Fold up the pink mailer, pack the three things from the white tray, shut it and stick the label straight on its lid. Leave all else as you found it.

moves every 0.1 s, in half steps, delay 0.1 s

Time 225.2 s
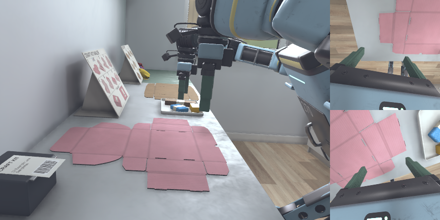C515 R520552497499600500520501598110e572507554 L525533392499600500521500598110e559495325

hold
R500494500e496514499 L500494500e490514503
R500478500e493528495 L500478500e479532505
R498462499e491528488 L500464500e472534511
R500452500501500503500e493518485 L500454500499500502500e475526516
R500456500e495510483 L500456500e479516518
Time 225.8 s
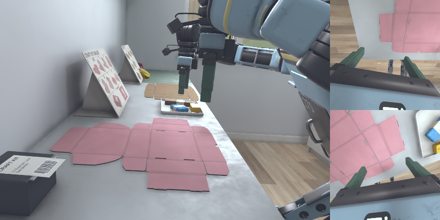C515 R520545498499600499520501598110e571512553 L525527392499600500521500598110e555500326

R501462498e494506481 L500460500e489496513
R498470499501500498500e495510479 L500470500e498480506
R500488500e499514480 L500486500499500497500e502480501
Re502512490
hold
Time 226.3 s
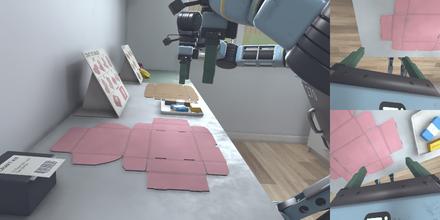C515 R520537497499600500520500598110e570514548 L525518392500600500521500598110e552499329

L500502500
hold
hold
B502498507
B505494523
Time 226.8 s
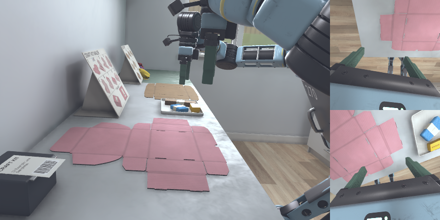C515 R520538497499600500520500598110e570515547 L525519392500600500521500598110e552499329

B509488540
B513485552
B514484556
B512486550
B508490536
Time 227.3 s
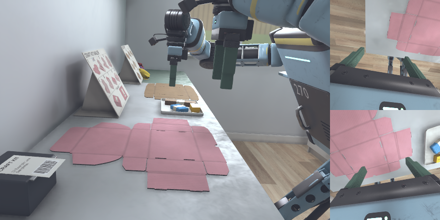C515 R507538483499600500503500600110e551515541 L530519380500600500504500600110e566499323

B504495517
hold
hold
hold
hold
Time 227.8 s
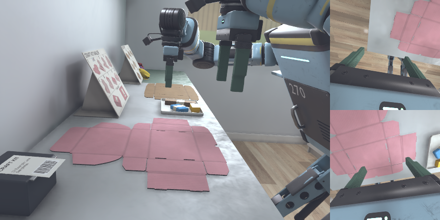C515 R504538478499600500499500600110e542515538 L532519377500600500499500600110e573499321

hold
R474532520498500499483e506494519 L466534524502500501490e487490512
R450564539496500499467e510482536 L430568547503500499480e469482527
R437576550496500499500e511482534 L414580554503500499500e455496541
R437574550494498500464e508500520 L414578554502498501487
R439572546e504518506 L420580552504498501500
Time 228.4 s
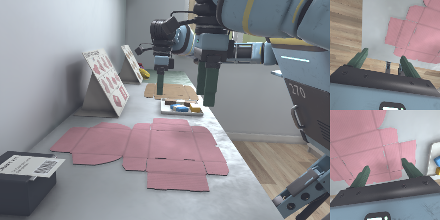C515 R495549485500600498498502600082e544513543 L519530385501600501499499600090e566497326

R444568543496500501500 L420580552504500501490
R466544528 L417580553504500501500
R488514510 L416580555503500503490
L416580555503498503500
L425574549
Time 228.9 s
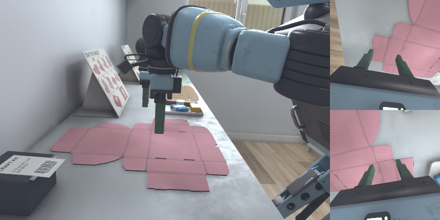C515 R484562494500600495498505600060e545517544 L497552399501600504498496600060e552506343

L453546530502500501500
L483516511
hold
hold
R497540503 L495540507
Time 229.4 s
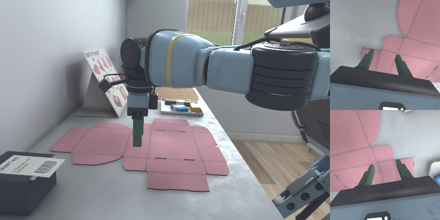C515 R484562493500600495498505600060e545517544 L486562406500600505497495600060e546511355

R495580509 L493580512500502500500
R494594511 L495592515
R495582509500502500500 L495580513
R499560504 L499560508
R500536500 L500536500
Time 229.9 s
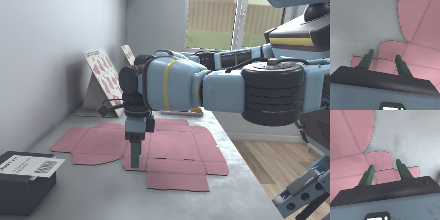C515 R483580495501600495499505600060e546525543 L485580409501600505498495600060e546519359

R500516500e500500500 L500516500
L500514500500502500500
hold
hold
R501508492 L500508506
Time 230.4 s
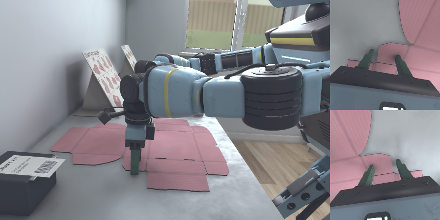C515 R483583495500600495499505600060e546526542 L485583409499600504498495600060e546521360

R499504485 L501504515
R499504478 L501502522
R500500481496500499500 L500500519504500499500
R501486485483500500500 L500486513517500500500
R502468490470500500500 L499468508532500501500
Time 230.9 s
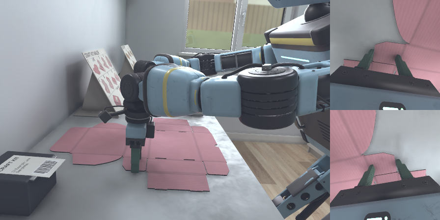C515 R482583493500600495499505600061e545526541 L485583412500600505499495600061e545521361

R501452485462498499500 L502452513538500501500
R501448479460498500500 L502446518539500499500
R502450471460500500500 L501450528540502500500
R502456460462500499500 L499456538538502501500
R501470445475498499500 L499468555525502501500
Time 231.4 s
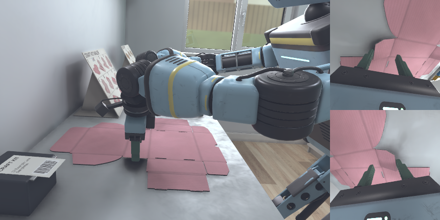C515 R482570490500592462500538592062e549527549 L485571414499592538498462592061e550522351

R500488430489498500491 L499484572511502500491
R501510420496498499500e482502462 L500508581
R500536419499498497488 L499536578503502499492
R500562430 L499562568499500497500
R499578444501500496500 L500578553497500497500
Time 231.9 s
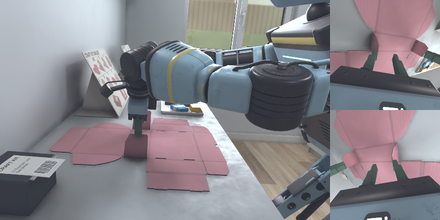C515 R483563475499590457498543590044e546524542 L485562429498590544499456590043e546520359

R497568456 L496566545501500498500
R500534464 L500536534
R505526481 L503526520
R501516492499500502500 L501516509
R498510499 L497510501
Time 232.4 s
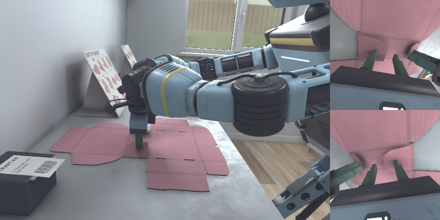C515 R483577465501591458499542591046e545531534 L485577440500591542499458591046e545526368

R500508500 L500508500
hold
hold
hold
R499500502500500500494 L499500497500500500495
R500468513503500499500 L500468487498500499500
